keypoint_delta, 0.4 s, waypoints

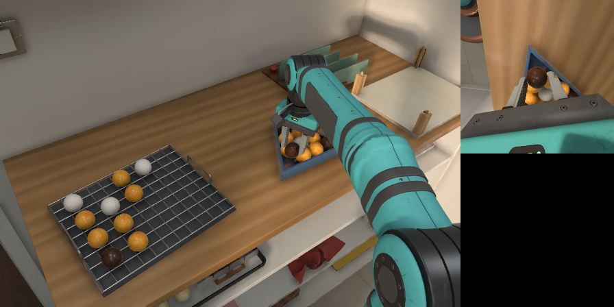R 184 696 767, 0 100 0, -83 0 55, 42. Camera 781, 1 69 73, 100 -2 0

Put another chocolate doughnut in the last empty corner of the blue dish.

R499535500496501502503501497
